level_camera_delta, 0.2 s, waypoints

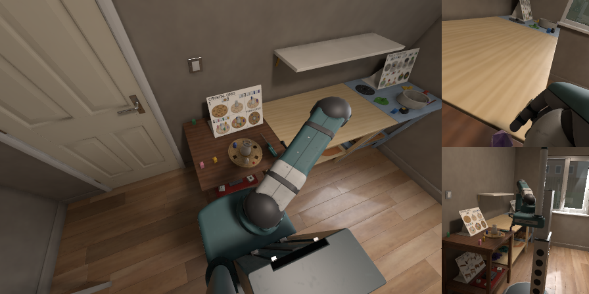R 450 841 523, -15 91 39, 94 1 34, 22, tips 15 21 125, 16 72 126, 6 44 74. Base. Head -19 56. Camera 1661, 0 83 56, 100 0 0

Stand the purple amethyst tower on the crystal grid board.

R498510504500499500500t500500500i500501500m500500500 B500500500
